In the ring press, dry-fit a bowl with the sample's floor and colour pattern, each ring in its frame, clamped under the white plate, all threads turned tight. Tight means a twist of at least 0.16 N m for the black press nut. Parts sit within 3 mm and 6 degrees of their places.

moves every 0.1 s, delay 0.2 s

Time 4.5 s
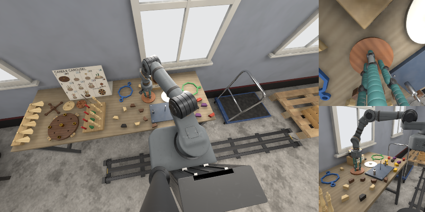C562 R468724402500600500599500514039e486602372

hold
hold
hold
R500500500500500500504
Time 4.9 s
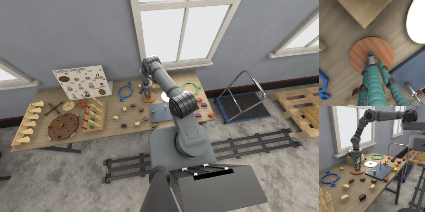C562 R468724402500600500599500514031e486602372

hold
hold
hold
hold
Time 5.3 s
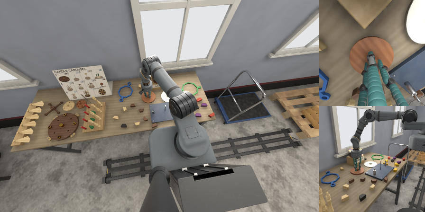C562 R468724402500600500599500514031e486602372

R500490500
R501478499
R503467496
R507462493
R510462489
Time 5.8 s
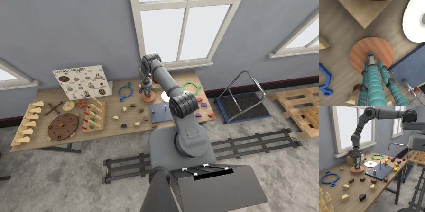C562 R469719401500600501599500514031e487598372

R514465486
R518467482
R522469479
R526472474
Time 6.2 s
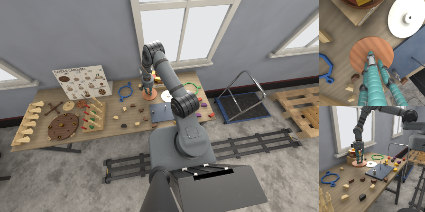C562 R474702396499600501599500514031e490580369

R529474471
R532477467
R535480464
R538484462
